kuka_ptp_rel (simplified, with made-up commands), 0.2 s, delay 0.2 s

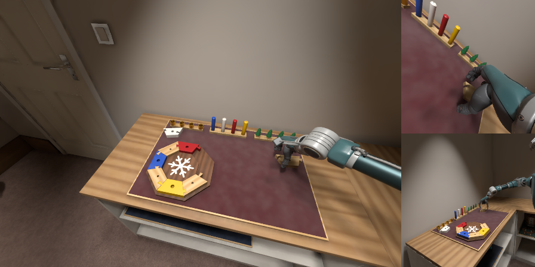R joints 75 72 -90 106 52 -52 53, 554 -311 83, -1 0 -100, 100 -7 -1, 74, tips 15 2 125, 24 91 126, 7 91 125, -10 40 66, -22 39 59. Torso joints 642. Base. Camera 135 -1 608, 72 4 -70, 5 -100 0

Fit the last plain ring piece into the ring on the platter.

PTP_REL {A1 -1.02, A2 -0.28, A3 -0.17, A4 -3.21, A5 1.45, A6 2.26, A7 -2.94}
GRIP(74.5)
